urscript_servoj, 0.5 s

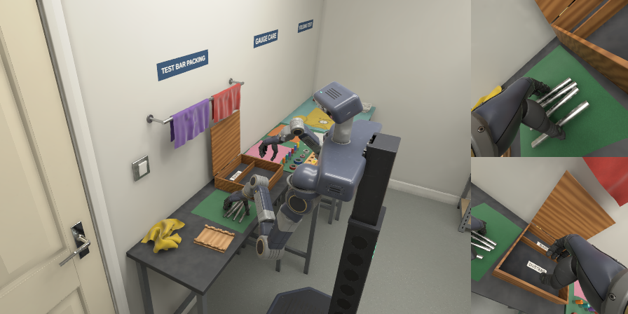R joints 64 59 -58 130 48 -101 37, 424 -241 1024, 11 0 -99, 99 0 11, 39, tips 15 20 124, 21 74 125, 4 74 125, -13 74 122, -27 76 110. L joints -3 23 -44 96 -11 -87 46, 465 -14 817, 0 0 -100, -100 1 0, 96, tips 15 8 124, 21 -101 126, 4 -106 125, -13 -104 122, -28 -103 103. Torso joints 556. Base. Camera -173 1129 1831, 44 -76 -48, -86 -50 1
servoj([1.1208, 1.0312, -1.0144, 2.2769, 0.8368, -1.7691, 0.6534]) # right
rq_move(152) # right
set_thumb([0.015, 0.020, 0.124]) # right
set_index([0.021, 0.074, 0.125]) # right
set_middle([0.004, 0.074, 0.125]) # right
set_ring([-0.013, 0.074, 0.122]) # right
set_little([-0.027, 0.076, 0.110]) # right
servoj([-0.0543, 0.4027, -0.7737, 1.6768, -0.1947, -1.5185, 0.8098]) # left
rq_move(0) # left
set_thumb([0.015, 0.008, 0.124]) # left
set_index([0.021, -0.101, 0.126]) # left
set_middle([0.004, -0.106, 0.125]) # left
set_ring([-0.013, -0.104, 0.122]) # left
set_little([-0.028, -0.103, 0.103]) # left
set_torso([0.556])
set_base([0.000, 0.000, 0.0000])

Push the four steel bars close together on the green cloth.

rq_move(153) # right
rq_move(22) # left
set_thumb([0.015, 0.007, 0.124]) # left
set_index([0.021, -0.100, 0.126]) # left
set_middle([0.004, -0.099, 0.125]) # left
set_ring([-0.013, -0.099, 0.122]) # left
set_little([-0.028, -0.101, 0.104]) # left
set_base([0.000, 0.000, 0.0002])
